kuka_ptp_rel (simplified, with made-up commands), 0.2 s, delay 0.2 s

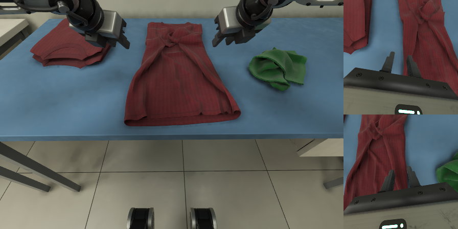R joints 115 41 -114 101 -102 53 53, 571 -150 927, 60 15 -79, 25 -97 0, 33. L joints 113 45 -111 106 -107 54 54, 561 154 926, 62 -17 -77, -27 -96 0, 34. Torso joints 290. Base. Head 0 52. Camera 115 0 1156, 62 0 -79, 0 -100 0

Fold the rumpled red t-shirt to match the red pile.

R: PTP_REL {A1 1.06, A2 2.74, A3 -0.45, A4 6.59, A5 -0.87, A6 3.98, A7 5.48}
L: PTP_REL {A1 0.41, A2 0.09, A3 0.21, A4 5.53, A5 -0.65, A6 4.68, A7 7.08}
SET_base({forward -0.4, left 0.0, turn_left 0.00})
